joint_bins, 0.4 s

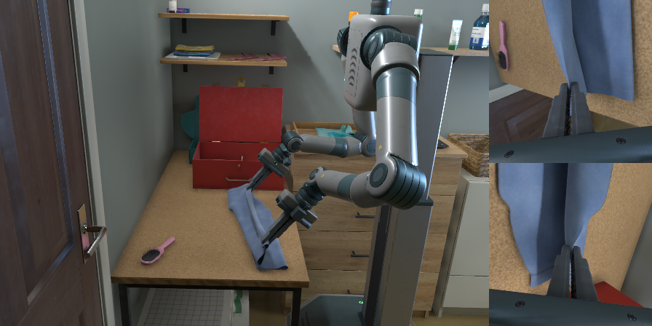R joints -18 4 -17 119 -11 -62 -76, 454 -145 855, 63 5 -77, 77 6 63, 4. L joints 12 57 -74 126 -15 -69 1, 403 295 866, 63 4 -78, -77 -6 -63, 4. Torso joints 928. Base. Camera 470 1475 1548, 1 -94 -34, -100 -1 2

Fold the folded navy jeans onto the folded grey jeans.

126 128 128 128 127 133 129 3 126 127 128 127 124 127 129 2 128 128 128 128
